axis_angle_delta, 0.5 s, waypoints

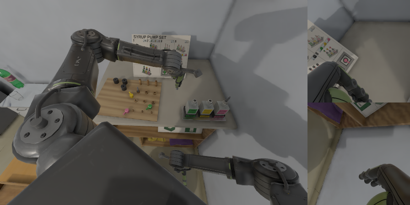R 241 -76 687, -36 -56 -75, 91 -4 -40, 96, tips 15 -12 123, 21 106 124, 4 106 125, -13 107 122, -28 104 102. L 523 216 978, 0 -2 -100, -99 -13 1, 0, tips 14 -37 125, 23 -49 125, 6 -55 125, -10 -41 62, -22 -40 56. Base. Head 37 53. Camera 82 47 1422, 47 36 -80, 61 -79 0

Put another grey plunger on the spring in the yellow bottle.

right position: 0.0 0.0 -0.1; thumb: 0.0 0.0 0.0; index: 0.0 0.0 0.0; ring: 0.0 0.0 0.0
left position: 3.5 -16.1 2.7; rotation: 0.01 0.25 -0.97 1.5; thumb: 0.1 -0.5 -0.1; index: 0.0 -0.2 0.0; middle: 0.0 0.2 -0.1; ring: 0.0 0.0 0.0; little: 0.0 0.0 0.0
base: 0.0 0.0 0.0
